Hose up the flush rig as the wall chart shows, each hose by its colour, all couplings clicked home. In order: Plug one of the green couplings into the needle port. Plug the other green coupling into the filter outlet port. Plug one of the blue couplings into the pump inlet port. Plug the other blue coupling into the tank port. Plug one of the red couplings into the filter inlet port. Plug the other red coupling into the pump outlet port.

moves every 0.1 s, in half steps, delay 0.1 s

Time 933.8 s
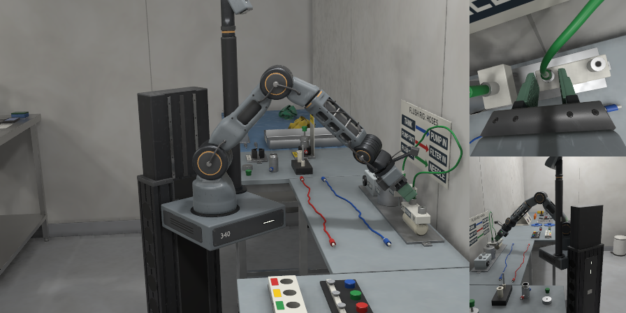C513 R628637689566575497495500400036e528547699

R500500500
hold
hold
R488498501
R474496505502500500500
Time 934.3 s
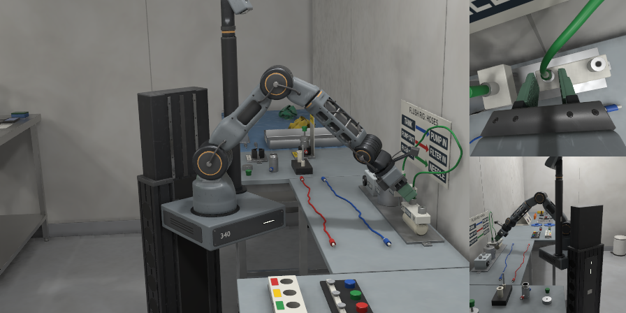C513 R627637689566575497495500400036e528546700

R461494514512502501500
R456496522522506504500
R451494533531510505500
R448494545535512509500
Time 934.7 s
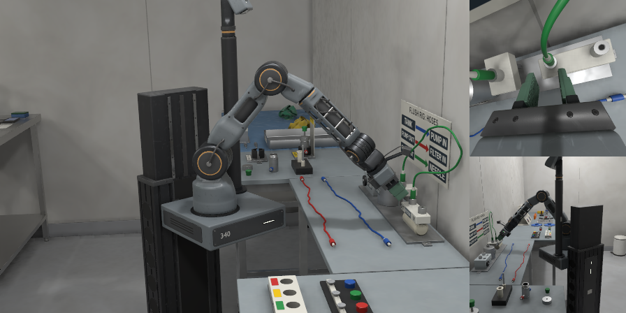C513 R619635693565576504492511401036e522542700

R448494559535512511500
R448496569535512513500
R449496577536512515500
R450496585534514517504
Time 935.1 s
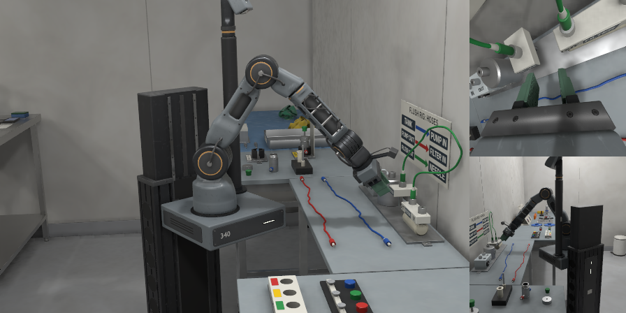C513 R608634706560578518481535408036e515537703

R453498595532514517500
R456498603532514519508
R458498607530514519500
R460498608528514519503
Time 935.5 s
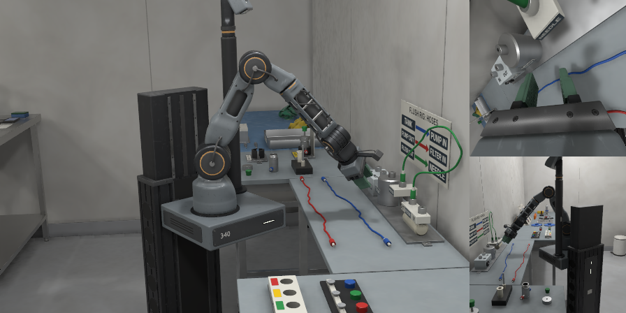C513 R599633727553579530466552422044e510535709

R462500610528512521500
R467502612528512521504
R469502612526512524500
R471502613524512524503
